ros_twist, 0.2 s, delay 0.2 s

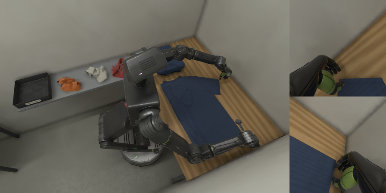R 641 -319 59, -1 0 -100, 100 4 -1, 28, tips 14 26 125, 21 68 125, 4 69 126, -12 69 122, -28 71 109. L 728 188 78, 0 0 -100, -100 -9 -1, 28, tips 15 -25 124, 21 -68 125, 4 -68 125, -12 -69 122, -28 -71 110. Base. Camera -31 -481 1042, 8 53 -84, 99 -17 -1

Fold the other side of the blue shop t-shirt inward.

right_twist: {linear: {x: 0.079, y: 0.030, z: -0.012}, angular: {x: 0.00, y: 0.01, z: 0.04}}
right_gripper: {position: 0.028}
right_thumb: {thumb_x: 0.000, thumb_y: 0.000, thumb_z: 0.000}
right_index: {index_x: 0.000, index_y: 0.000, index_z: 0.000}
right_middle: {middle_x: 0.000, middle_y: 0.000, middle_z: 0.000}
right_ring: {ring_x: 0.000, ring_y: 0.000, ring_z: 0.000}
right_little: {little_x: 0.000, little_y: 0.000, little_z: 0.000}
left_twist: {linear: {x: 0.004, y: 0.042, z: -0.028}, angular: {x: 0.00, y: 0.00, z: 0.12}}
left_gripper: {position: 0.028}
left_thumb: {thumb_x: 0.000, thumb_y: 0.000, thumb_z: 0.000}
left_index: {index_x: 0.000, index_y: 0.000, index_z: 0.000}
left_middle: {middle_x: 0.000, middle_y: 0.000, middle_z: 0.000}
left_ring: {ring_x: 0.000, ring_y: 0.000, ring_z: 0.000}
left_little: {little_x: 0.000, little_y: 0.000, little_z: 0.000}
cmd_vel: {linear: {x: 0.000, y: 0.000}, angular: {z: 0.00}}
